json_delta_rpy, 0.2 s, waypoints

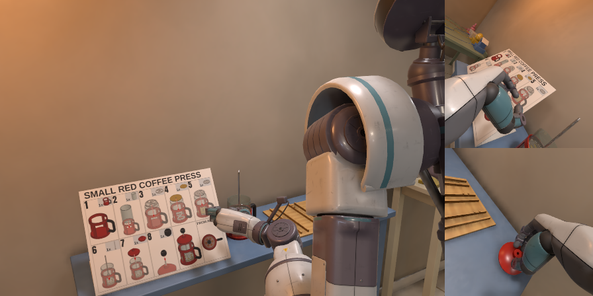R 816 -278 50, 1 1 -100, 76 65 1, 27, tips 21 30 153, 34 78 154, 9 77 154. L 504 331 168, 98 -1 -20, -4 -99 -15, 9, tips 24 -37 133, 26 -79 135, 9 -54 93. Base. Camera -525 583 699, 93 -23 -29, -25 -97 -3

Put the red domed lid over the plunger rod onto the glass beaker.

{"right": {"position": {"x": 0.0, "y": 0.0, "z": -1.0}, "grip": 0.25, "thumb": {"thumb_x": 0.0, "thumb_y": 2.0, "thumb_z": 0.0}, "index": {"index_x": 0.0, "index_y": 4.0, "index_z": 0.0}, "middle": {"middle_x": 0.0, "middle_y": 3.8, "middle_z": 1.0}}, "left": {"position": {"x": 0.0, "y": 0.0, "z": -0.2}, "grip": 0.08, "thumb": {"thumb_x": 0.1, "thumb_y": -0.1, "thumb_z": 0.0}, "index": {"index_x": -0.1, "index_y": 0.1, "index_z": -0.1}, "middle": {"middle_x": 0.0, "middle_y": -0.1, "middle_z": 0.2}}}
